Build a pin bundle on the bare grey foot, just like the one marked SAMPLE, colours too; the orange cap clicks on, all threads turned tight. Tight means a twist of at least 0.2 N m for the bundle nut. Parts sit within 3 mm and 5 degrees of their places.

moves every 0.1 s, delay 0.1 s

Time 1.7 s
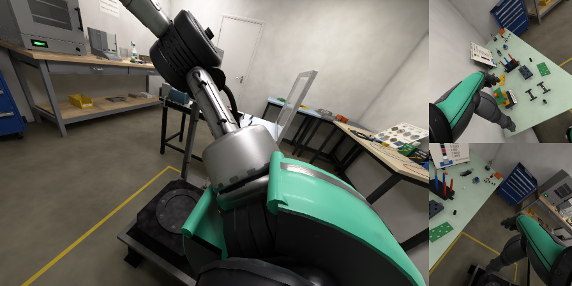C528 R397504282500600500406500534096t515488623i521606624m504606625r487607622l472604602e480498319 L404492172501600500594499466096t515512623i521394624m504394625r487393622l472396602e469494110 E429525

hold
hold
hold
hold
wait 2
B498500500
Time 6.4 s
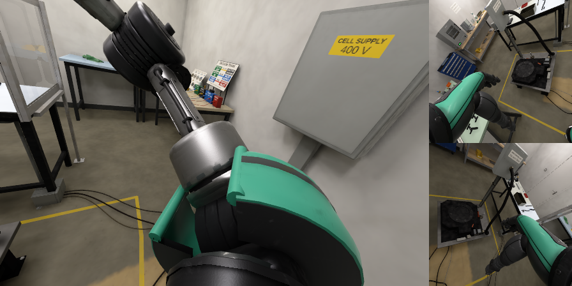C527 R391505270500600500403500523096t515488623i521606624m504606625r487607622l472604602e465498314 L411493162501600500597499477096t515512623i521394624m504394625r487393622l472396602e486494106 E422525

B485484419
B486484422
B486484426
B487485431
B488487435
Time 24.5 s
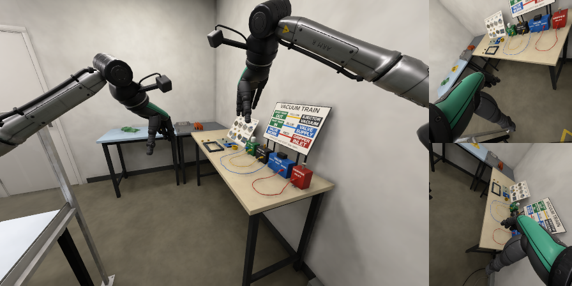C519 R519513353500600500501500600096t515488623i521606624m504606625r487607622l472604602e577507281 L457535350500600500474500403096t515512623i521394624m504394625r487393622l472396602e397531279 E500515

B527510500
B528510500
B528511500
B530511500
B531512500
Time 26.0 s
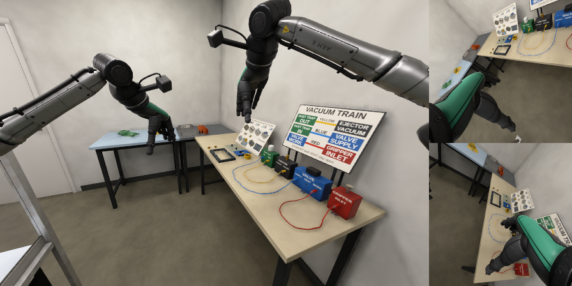C519 R519513353500600500501500600096t515488623i521606624m504606625r487607622l472604602e576507283 L457535350500600500474500403096t515512623i521394624m504394625r487393622l472396602e396531281 E500515

B541515500
B542515500
B542515501
B542516501
B543516500
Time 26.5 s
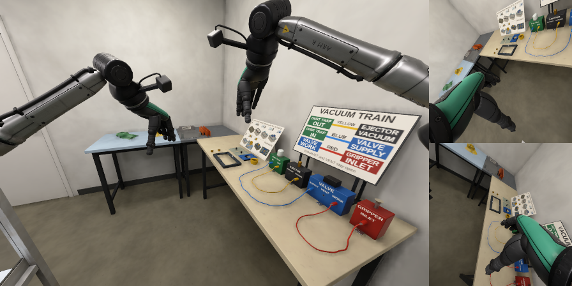C519 R519513353500600500501500600096t515488623i521606624m504606625r487607622l472604602e577507281 L457535350500600500474500403096t515512623i521394624m504394625r487393622l472396602e397531279 E500515

B544516500
B543516500
B543516500
B544516500
B544516501
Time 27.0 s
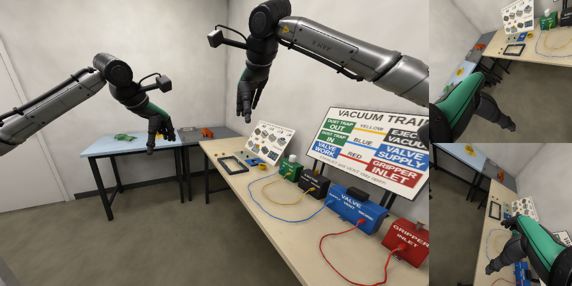C519 R519513353500600500501500600096t515488623i521606624m504606625r487607622l472604602e576507283 L457535350500600500474500403096t515512623i521394624m504394625r487393622l472396602e396531281 E500515

B543516501
B543516500
B544516500
B543516500
B543516500
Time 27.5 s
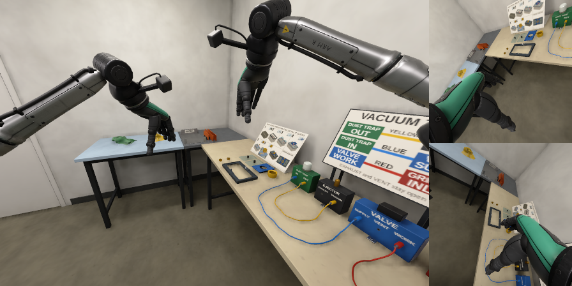C519 R519513353500600500501500600096t515488623i521606624m504606625r487607622l472604602e577507281 L457535350500600500474500403096t515512623i521394624m504394625r487393622l472396602e397531279 E500515

B542516500
B542516501
B541515500
B541515500
B541515500
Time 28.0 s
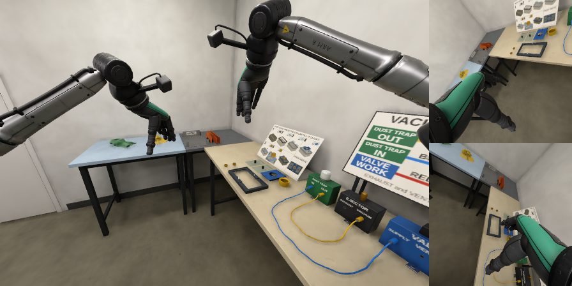C519 R519513353500600500501500600096t515488623i521606624m504606625r487607622l472604602e577507281 L457535350500600500474500403096t515512623i521394624m504394625r487393622l472396602e397531279 E500515

B540515500
B539514500
B538514501
B537514501
B536513500
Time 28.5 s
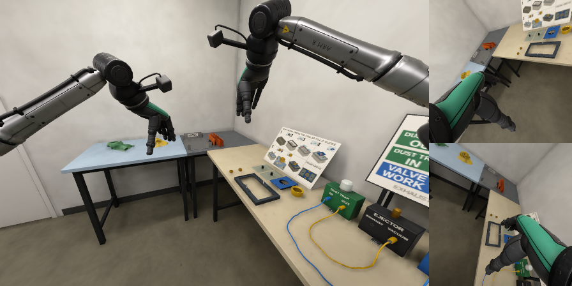C519 R519513353500600500501500600096t515488623i521606624m504606625r487607622l472604602e577507281 L457536350500600500474500403096t515512623i521394624m504394625r487393622l472396602e397531279 E500515

B536513500
B535513500
B533512500
B532512500
B531512500
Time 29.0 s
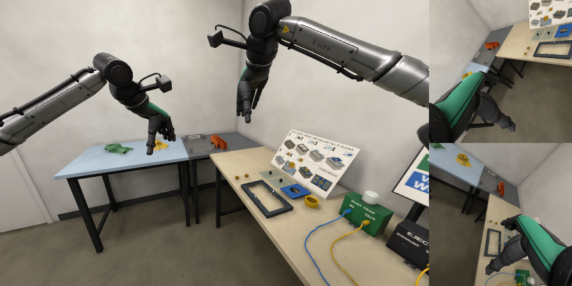C519 R519513353500600500501500600096t515488623i521606624m504606625r487607622l472604602e577507280 L457536350500600500474500403096t515512623i521394624m504394625r487393622l472396602e397531278 E500515

B530511500
B529510501
B528510501
B526510500
B524509500
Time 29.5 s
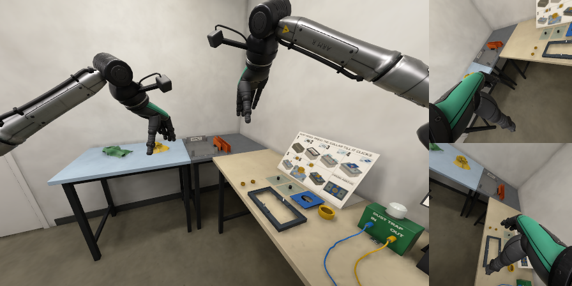C519 R519513353500600500501500600096t515488623i521606624m504606625r487607622l472604602e577507281 L457536350500600500474500403096t515512623i521394624m504394625r487393622l472396602e397531279 E500515

B523509500
B522508500
B521507500
B519507500
B517507500
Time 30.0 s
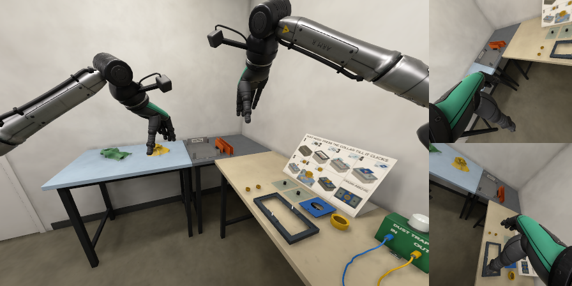C519 R519513353500600500501500600096t515488623i521606624m504606625r487607622l472604602e577507281 L457536350500600500474500403096t515512623i521394624m504394625r487393622l472396602e397531279 E500515

B516506500
B514505500
B512504500
B511504500
B510504500
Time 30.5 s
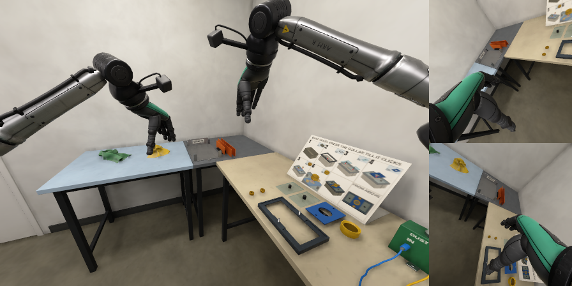C519 R519513353500600500501500600096t515488623i521606624m504606625r487607622l472604602e577507281 L457536350500600500474500403096t515512623i521394624m504394625r487393622l472396602e397531278 E500515

B508503500
B506502500
B504501500
B502501500
hold
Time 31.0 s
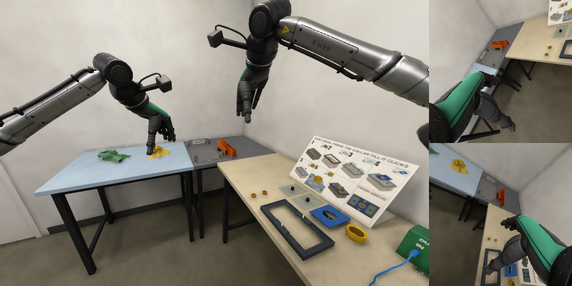C519 R519513353500600500501500600096t515488623i521606624m504606625r487607622l472604602e577507281 L457536350500600500474500403096t515512623i521394624m504394625r487393622l472396602e397531278 E500515

B501500502
B503500504
B505501506
B507502508
B509502510
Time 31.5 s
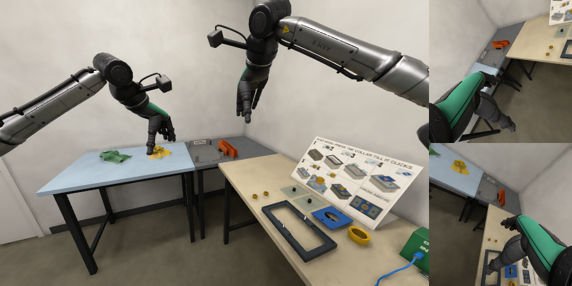C519 R519513353500600500501500600096t515488623i521606624m504606625r487607622l472604602e577507281 L457535350500600500474500403096t515512623i521394624m504394625r487393622l472396602e397531279 E500515

B511502513
B512502515
B514502517
B516503520
B518503522
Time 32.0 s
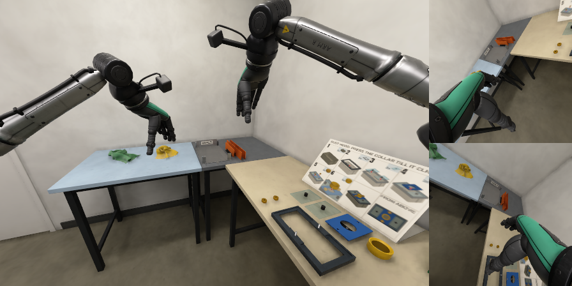C519 R519513353500600500501500600096t515488623i521606624m504606625r487607622l472604602e577507281 L457535350500600500474500403096t515512623i521394624m504394625r487393622l472396602e397531279 E500515

B520504524
B522504526
B523504528
B525505530
B526506532
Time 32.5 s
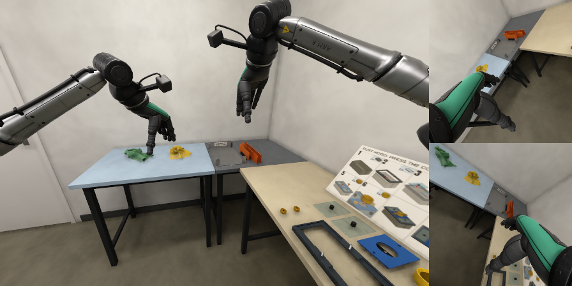C519 R519513353500600500501500600096t515488623i521606624m504606625r487607622l472604602e577507281 L457535350500600500474500403096t515512623i521394624m504394625r487393622l472396602e397531279 E500515

B528505534
B529505536
B531506538
B532507539
B534507541
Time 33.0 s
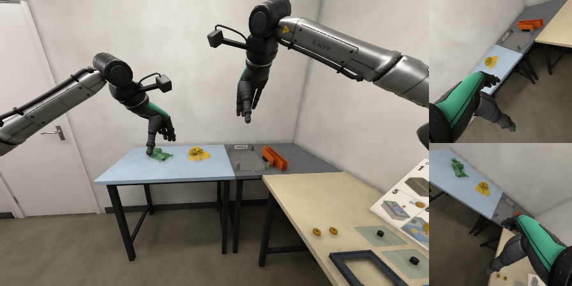C519 R519513353500600500501500600096t515488623i521606624m504606625r487607622l472604602e577507281 L457535350500600500474500403096t515512623i521394624m504394625r487393622l472396602e397531279 E500515

B535507542
B535507544
B536508545
B538508546
B539508547
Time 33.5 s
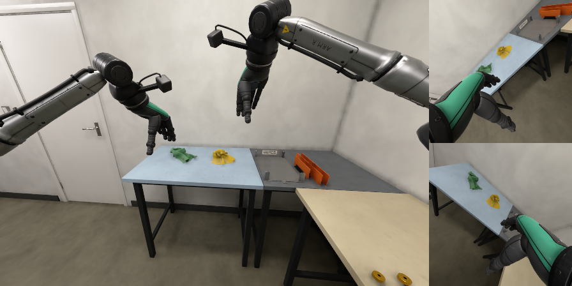C519 R519513353500600500501500600096t515488623i521606624m504606625r487607622l472604602e576507281 L457535350500600500474500403096t515512623i521394624m504394625r487393622l472396602e397531279 E500515

B539508548
B540509549
B541509550
B542509550
B542509551
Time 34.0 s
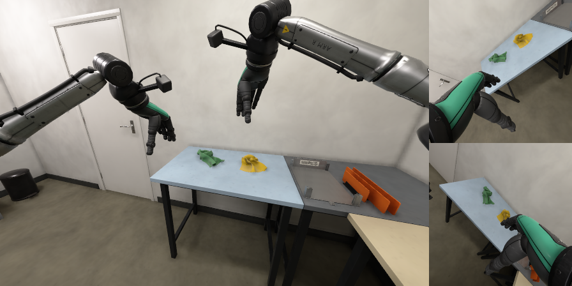C519 R519513353500600500501500600096t515488623i521606624m504606625r487607622l472604602e577507281 L457535350500600500474500403096t515512623i521394624m504394625r487393622l472396602e397531279 E500515

B542509552
B542509552
B543509552
B543509552
B543509553
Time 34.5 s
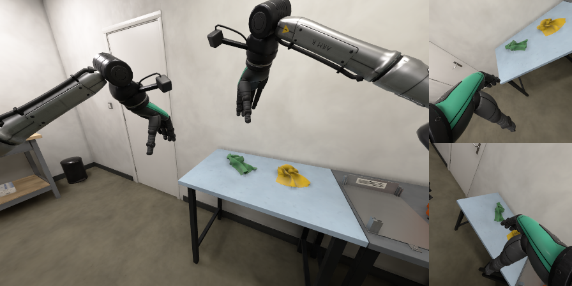C519 R519513353500600500501500600096t515488623i521606624m504606625r487607622l472604602e577507281 L457535350500600500474500403096t515512623i521394624m504394625r487393622l472396602e397531279 E500515

B543509553
B543509552
B542509552
B542509552
B542509551
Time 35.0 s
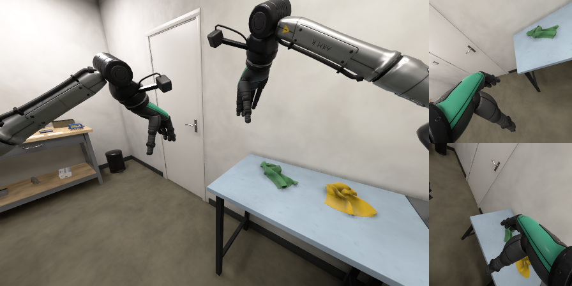C519 R519513353500600500501500600096t515488623i521606624m504606625r487607622l472604602e577507281 L457536350500600500474500403096t515512623i521394624m504394625r487393622l472396602e397531278 E500515

B542509550
B541509550
B540509549
B539508548
B538508547
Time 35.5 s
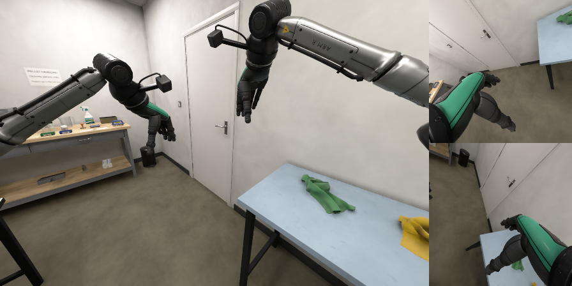C519 R519513353500600500501500600096t515488623i521606624m504606625r487607622l472604602e577507280 L457536350500600500474500403096t515512623i521394624m504394625r487393622l472396602e397531278 E500515

B538508546
B537508545
B536507544
B535507542
B533507541
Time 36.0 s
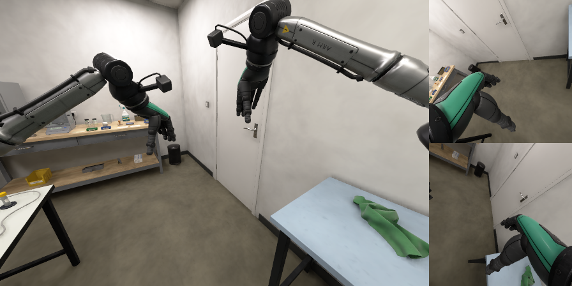C519 R519513353500600500501500600096t515488623i521606624m504606625r487607622l472604602e575507284 L457536350500600500474500403096t515512623i521394624m504394625r487393622l472396602e396531279 E500515

B532507539
B531506538
B530506536
B528505534
B526505532
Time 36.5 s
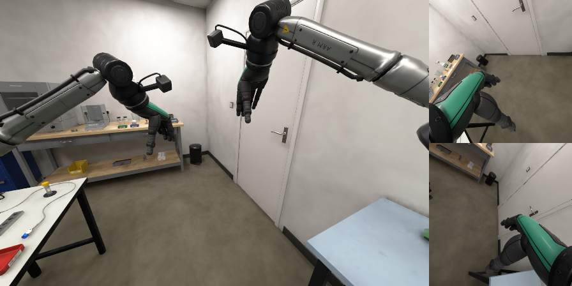C519 R519513353500600500501500600096t515488623i521606624m504606625r487607622l472604602e576507283 L457536350500600500474500403096t515512623i521394624m504394625r487393622l472396602e396531279 E500515

B525505531
B523505528
B522504526
B520504524
B518503522
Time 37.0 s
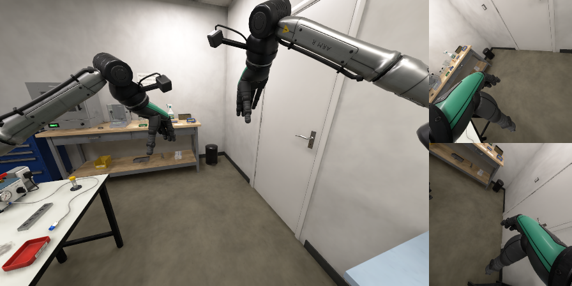C519 R519513353500600500501500600096t515488623i521606624m504606625r487607622l472604602e577507281 L457536350500600500474500403096t515512623i521394624m504394625r487393622l472396602e397531279 E500515

B516503520
B515502518
B513502516
B510502513
B509502510
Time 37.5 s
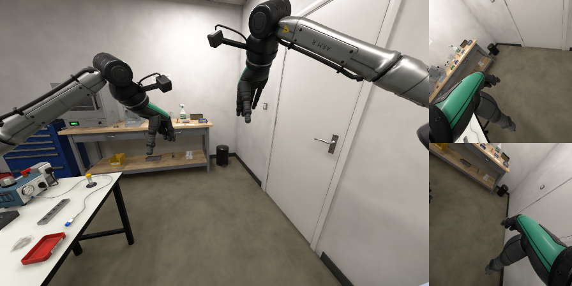C519 R519513353500600500501500600096t515488623i521606624m504606625r487607622l472604602e577507281 L457536350500600500474500403096t515512623i521394624m504394625r487393622l472396602e397531279 E500515

B507501508
B505501506
B503501504
hold
hold
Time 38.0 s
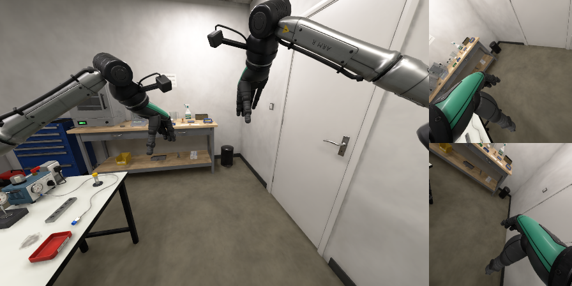C519 R519513353500600500501500600096t515488623i521606624m504606625r487607622l472604602e577507281 L457536350500600500474500403096t515512623i521394624m504394625r487393622l472396602e397531279 E500515

hold
hold
B501500500
B502500501
B503499501
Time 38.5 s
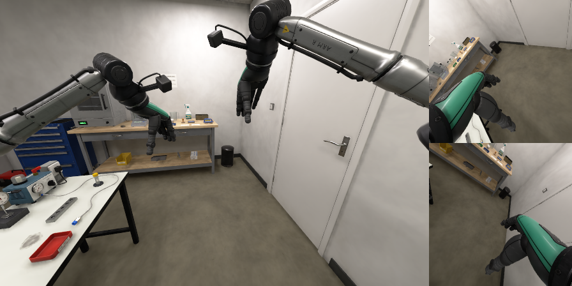C519 R519513353500600500501500600096t515488623i521606624m504606625r487607622l472604602e577507281 L457535350500600500474500403096t515512623i521394624m504394625r487393622l472396602e397531279 E500515

B504499501
B506499501
B508499502
B509499502
B510499503
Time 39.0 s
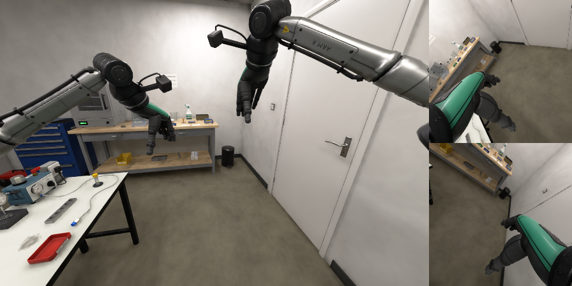C519 R519513353500600500501500600096t515488623i521606624m504606625r487607622l472604602e577507281 L457535350500600500474500403096t515512623i521394624m504394625r487393622l472396602e397531279 E500515

B511499503
B512498503
B513498503
B515498504
B517498505
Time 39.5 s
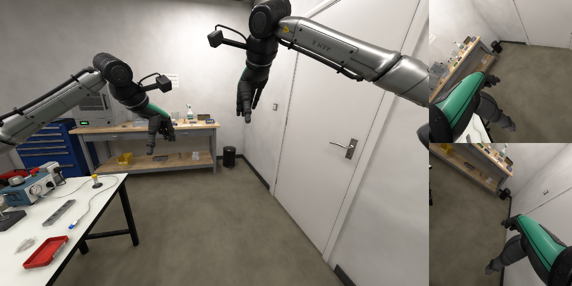C519 R519513353500600500501500600096t515488623i521606624m504606625r487607622l472604602e577507282 L457535350500600500474500403096t515512623i521394624m504394625r487393622l472396602e397531280 E500515

B518498505
B519498505
B520497505
B521497505
B522497506
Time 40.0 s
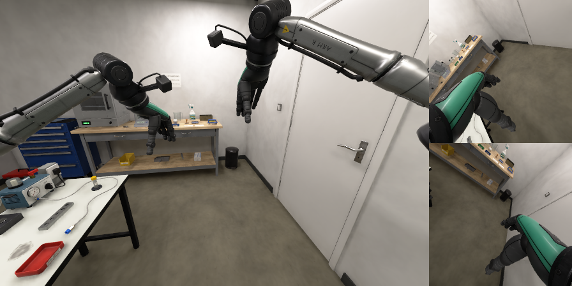C519 R519513353500600500501500600096t515488623i521606624m504606625r487607622l472604602e577507282 L457535350500600500474500403096t515512623i521394624m504394625r487393622l472396602e397531280 E500515

B523497506
B524497507
B526497507
B527496507
B528496507
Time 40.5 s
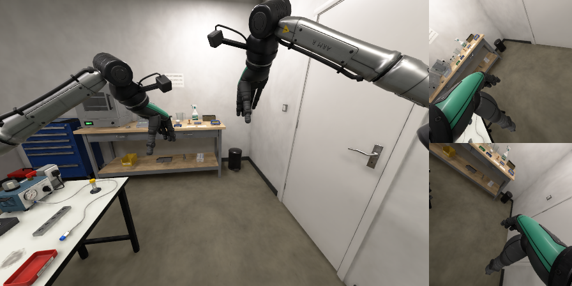C519 R519513353500600500501500600096t515488623i521606624m504606625r487607622l472604602e577507283 L457535350500600500474500403096t515512623i521394624m504394625r487393622l472396602e397531280 E500515

B529497507
B530497508
B530496508
B532495508
B533496509
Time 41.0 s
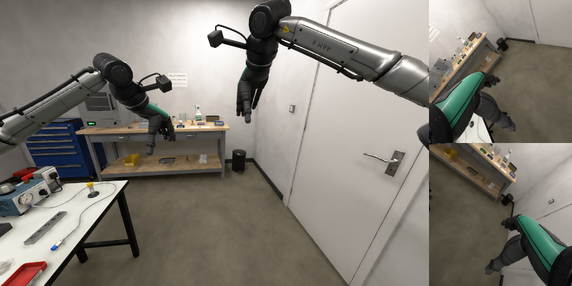C519 R519513353500600500501500600096t515488623i521606624m504606625r487607622l472604602e577507283 L457536350500600500474500403096t515512623i521394624m504394625r487393622l472396602e397531280 E500515

B534496509
B534496509
B535495509
B536495509
B537495510
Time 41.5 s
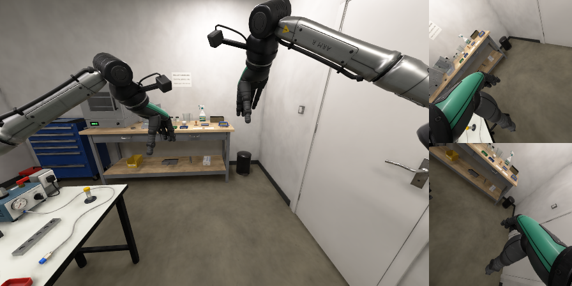C519 R519513353500600500501500600096t515488623i521606624m504606625r487607622l472604602e577507281 L457536350500600500474500403096t515512623i521394624m504394625r487393622l472396602e397531279 E500515

B537496510
B538495510
B539495510
B540495510
B540495510
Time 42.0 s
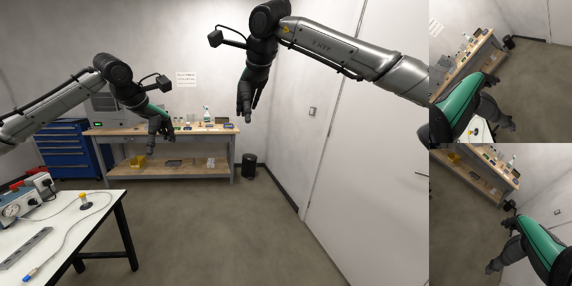C519 R519513353500600500501500600096t515488623i521606624m504606625r487607622l472604602e577507281 L457535350500600500474500403096t515512623i521394624m504394625r487393622l472396602e397531279 E500515

B540495511
B541495511
B542495511
B542495511
B542495511
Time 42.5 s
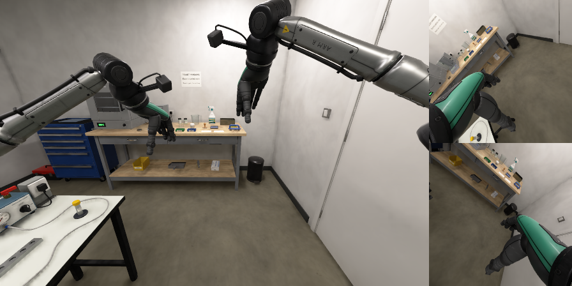C519 R519513353500600500501500600096t515488623i521606624m504606625r487607622l472604602e577507283 L457535350500600500474500403096t515512623i521394624m504394625r487393622l472396602e397531281 E500515

B543494511
B543494511
B543495512
B543495512
B544495511
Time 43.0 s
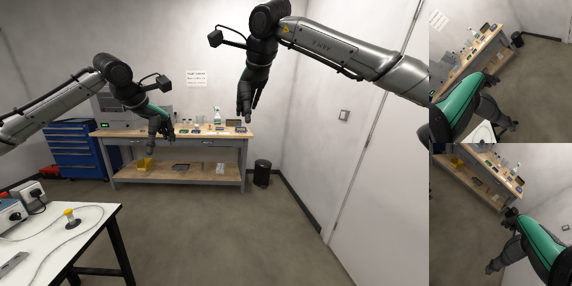C519 R519513353500600500501500600096t515488623i521606624m504606625r487607622l472604602e576507281 L457535350500600500474500403096t515512623i521394624m504394625r487393622l472396602e396531279 E500515

B544494511
B544494512
B544494512
B544495511
B544495511
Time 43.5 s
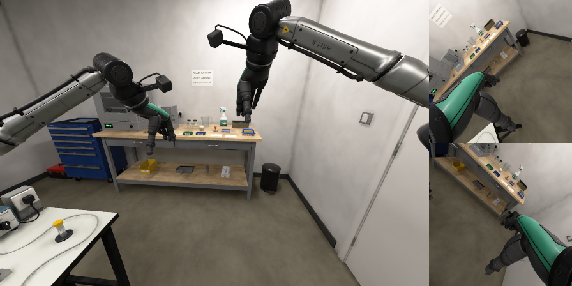C519 R519513353500600500501500600096t515488623i521606624m504606625r487607622l472604602e577507281 L457535350500600500474500403096t515512623i521394624m504394625r487393622l472396602e397531279 E500515

B544495512
B544495512
B544494511
B544494511
B543495512
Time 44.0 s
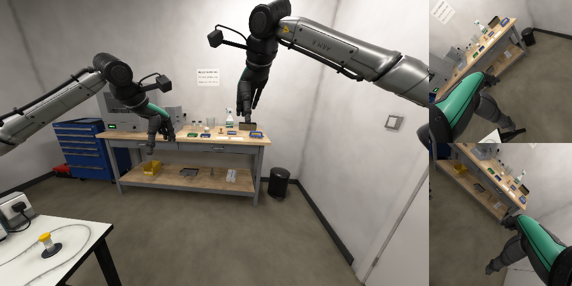C519 R519513353500600500501500600096t515488623i521606624m504606625r487607622l472604602e577507281 L457535350500600500474500403096t515512623i521394624m504394625r487393622l472396602e397531279 E500515

B543495512
B543494511
B543495511
B542495511
B542495511
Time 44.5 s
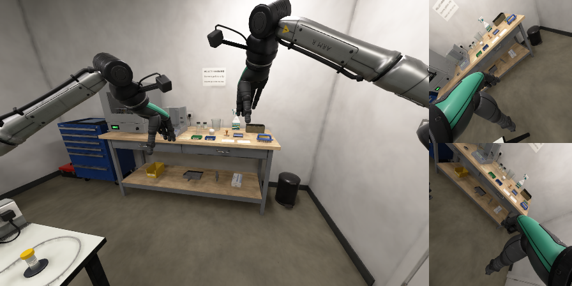C519 R519513353500600500501500600096t515488623i521606624m504606625r487607622l472604602e577507281 L457535350500600500474500403096t515512623i521394624m504394625r487393622l472396602e397531279 E500515

B541494511
B541495511
B540495510
B540495510
B539495510
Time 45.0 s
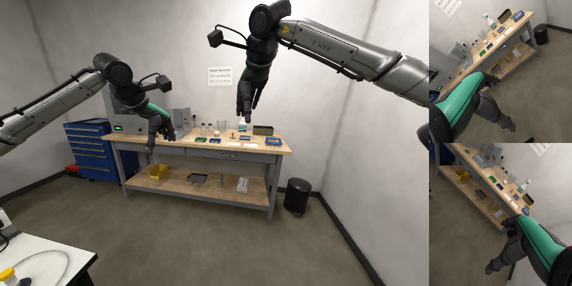C519 R519513353500600500501500600096t515488623i521606624m504606625r487607622l472604602e577507281 L457535350500600500474500403096t515512623i521394624m504394625r487393622l472396602e397531279 E500515

B539495510
B538495510
B537495510
B536496510
B536496509
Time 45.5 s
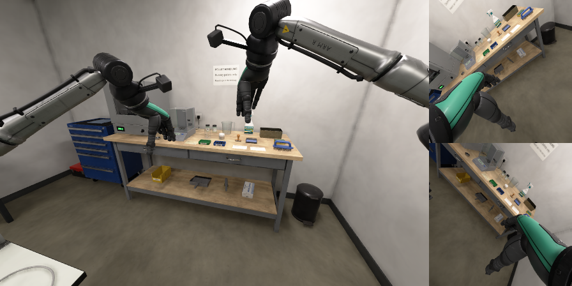C519 R519513353500600500501500600096t515488623i521606624m504606625r487607622l472604602e577507283 L457536350500600500474500403096t515512623i521394624m504394625r487393622l472396602e397531280 E500515

B535496509
B534495509
B533495509
B532496508
B531496508
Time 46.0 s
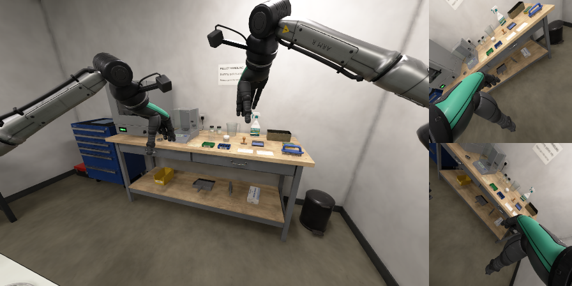C519 R519513353500600500501500600096t515488623i521606624m504606625r487607622l472604602e577507281 L457536350500600500474500403096t515512623i521394624m504394625r487393622l472396602e397531278 E500515

B531496508
B530496508
B528497508
B527497507
B526497507
